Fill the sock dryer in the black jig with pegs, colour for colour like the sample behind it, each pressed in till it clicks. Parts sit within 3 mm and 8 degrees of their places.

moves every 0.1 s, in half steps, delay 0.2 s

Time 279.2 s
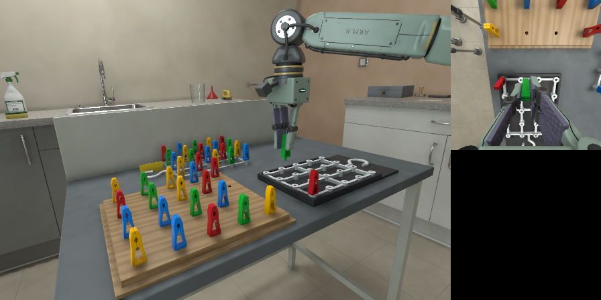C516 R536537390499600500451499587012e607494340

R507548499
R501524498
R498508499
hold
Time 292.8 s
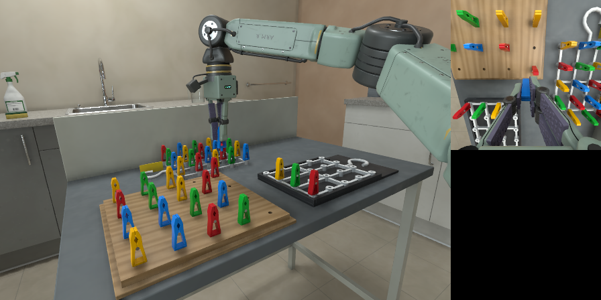C516 R498533408499600500450500587012e571492358

R596536520
R576560516
R546574510
R522570505
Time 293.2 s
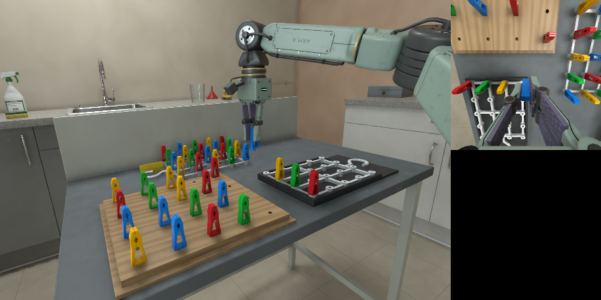C516 R520536413500600500450500587012e586495354

R507548503
R498522499
R498508499
hold
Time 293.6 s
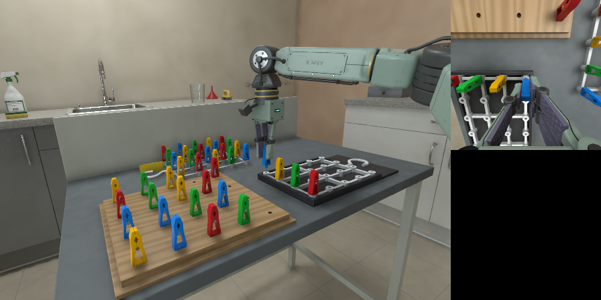C516 R526550414500600500450500587012e592501354

hold
R500506500
R501514498
R501524498
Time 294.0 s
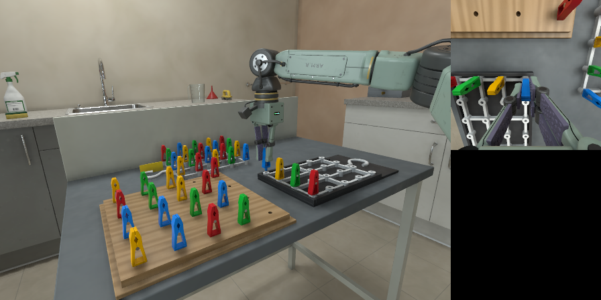C516 R526551414500600500450500587012e592501354

R500528500
R500524500
hold
R500502500
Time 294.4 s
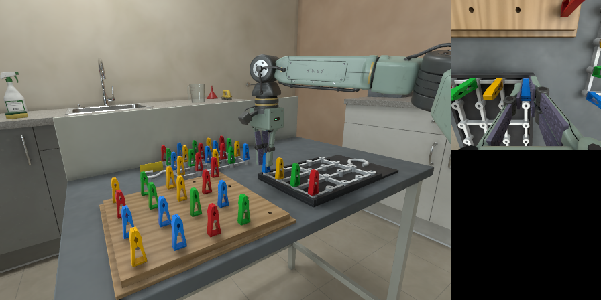C516 R526555414500600500450500587012e593503354

R500494500
hold
hold
R500496500
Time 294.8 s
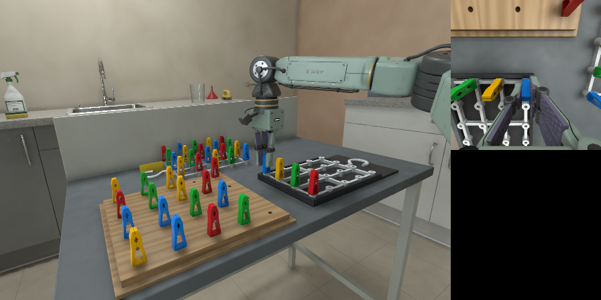C516 R526554414500600500450500587012e593503354

hold
R500498500
hold
R500502500
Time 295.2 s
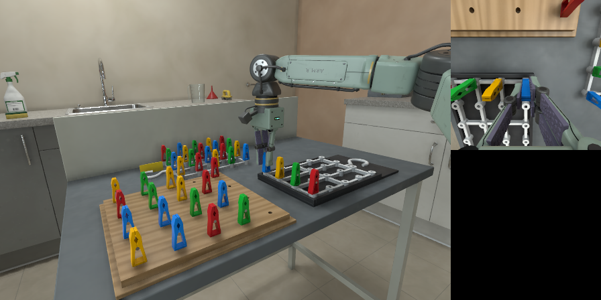C516 R526554414500600500450500587012e593503354

R500504500
R500504500500500500522
hold
hold
hold
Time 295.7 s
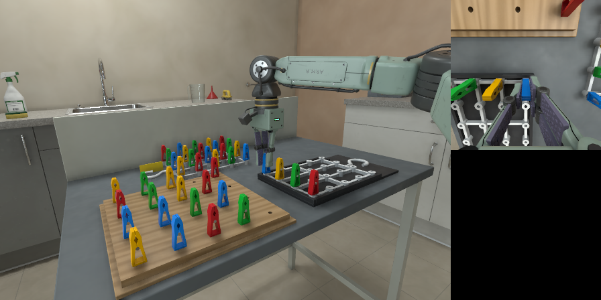C516 R526554414500600500450500587016e593503354

hold
hold
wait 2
R500480500
R497456497
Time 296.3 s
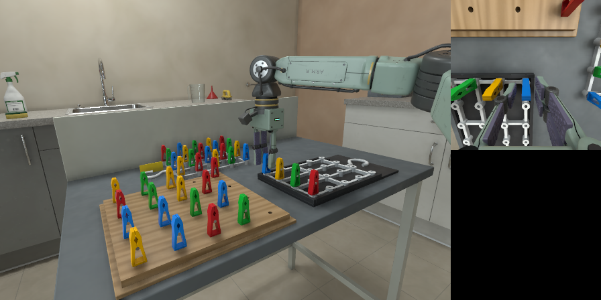C516 R526554414500600500450500587034e593503354

R479436487
R459432474
R435446458
R420470448
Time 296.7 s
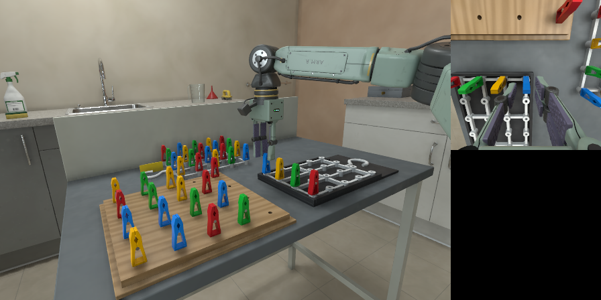C516 R525547413500600500450500587034e592499353

R413488443
R411498442
R411500442
R409500441
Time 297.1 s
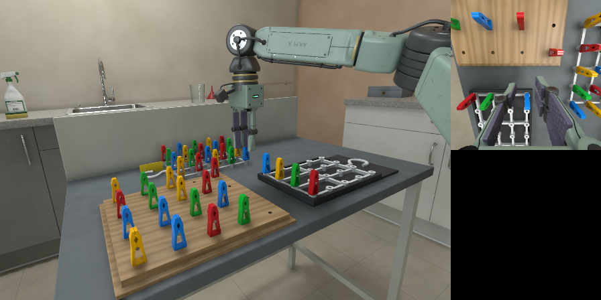C516 R509539403500600500450500587034e584494355

R409502441
R411502442
R414504446
R418508447
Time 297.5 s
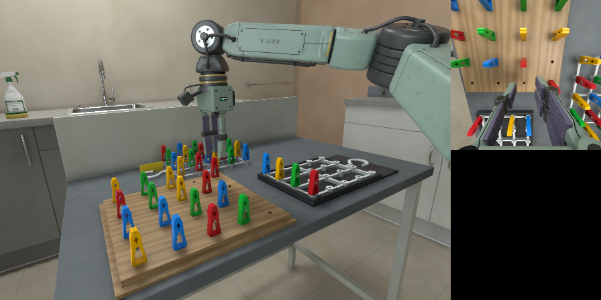C516 R490539390501600500450500587034e573492358

R437514459
R457518472499500502500
R481514488
hold
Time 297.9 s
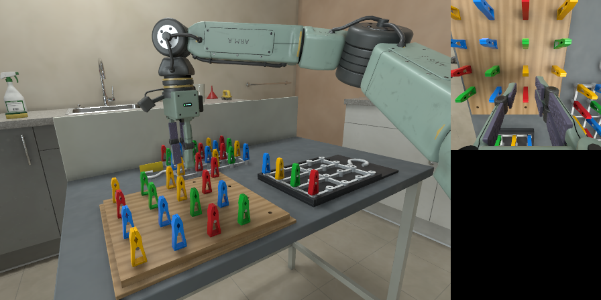C516 R473540379501600500450500587034e560491360

hold
hold
hold
R500524500
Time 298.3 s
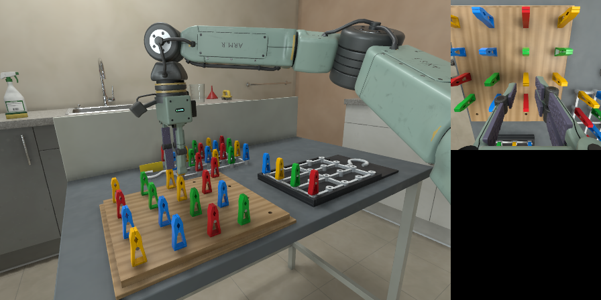C516 R471542378500600500450500587034e559492360

R500546500
R500558500
R500554500500500500473
R500538500
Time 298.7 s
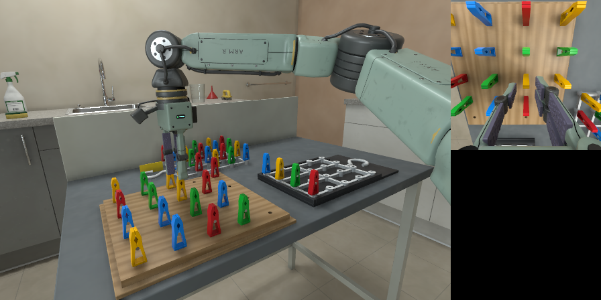C516 R471547378500600500450500587034e559494361

R500518500
hold
hold
hold
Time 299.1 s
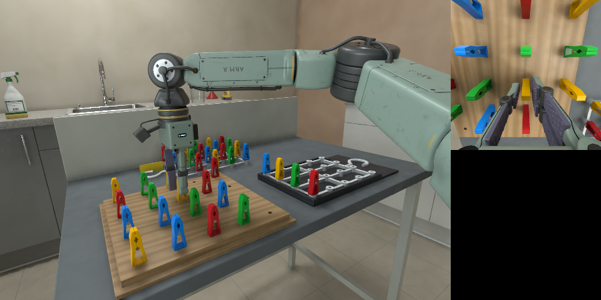C516 R471555378500600500450500587018e560498362

R500500500
hold
hold
R500476500
R504450500
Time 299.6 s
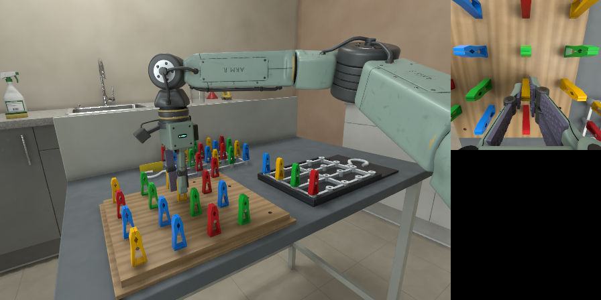C516 R471555378500600500450500587012e560498362

R517422500
R536412502
R564420507
R588442508
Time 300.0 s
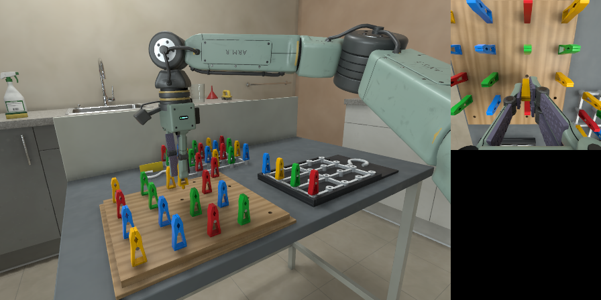C516 R473543378500600500450500587012e561494361

R602468509
R609486508
R611496509
R613500509
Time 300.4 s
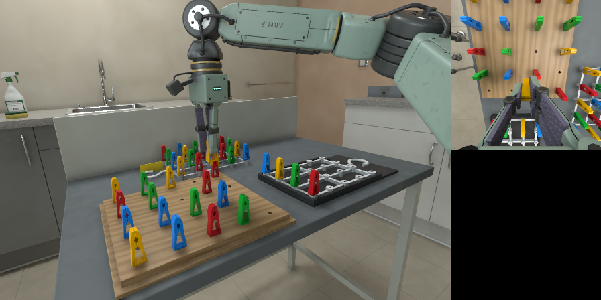C516 R492533380499600500450499587012e575489356

R611502509
R611502509e584508452
R613500509
R613500509
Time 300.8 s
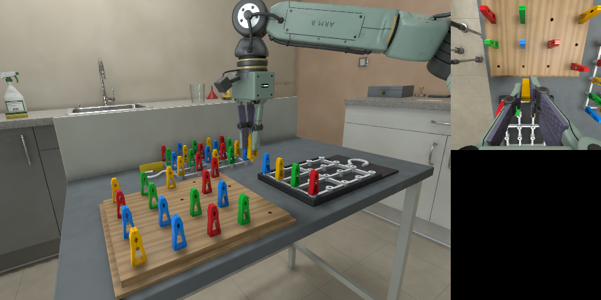C516 R516532381499600500450499587012e595491348

R613502509
R613506509
R609518508
R603532507e554504438
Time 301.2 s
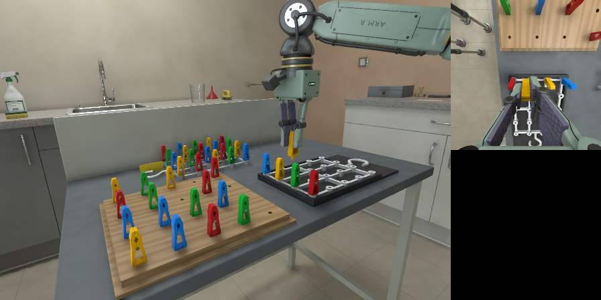C516 R539533383499600500450500587012e611494337

R575558507e541504448
R550574503
R525570502
R506546500
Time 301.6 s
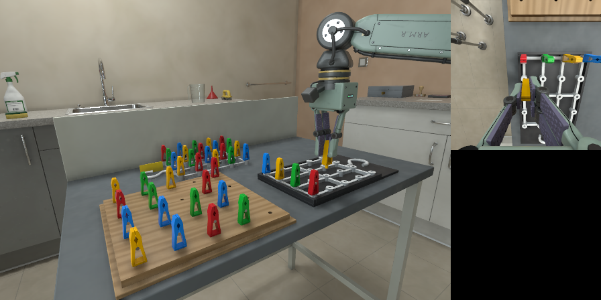C516 R558542384500600500450500587012e623497325

R500524500
hold
R500500500
hold
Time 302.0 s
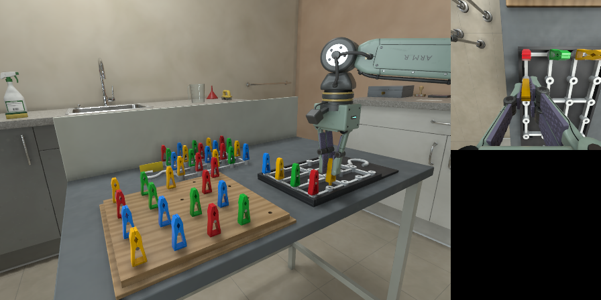C516 R560551385500600500450500587012e626502324

hold
hold
R499506502
R499514502
R500524500
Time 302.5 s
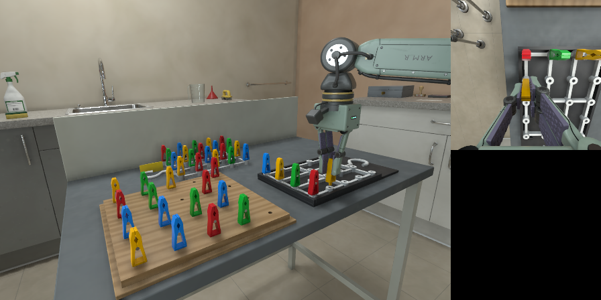C516 R560550385500600500450500587012e626502324

R500528500
R500524500
hold
R500502500
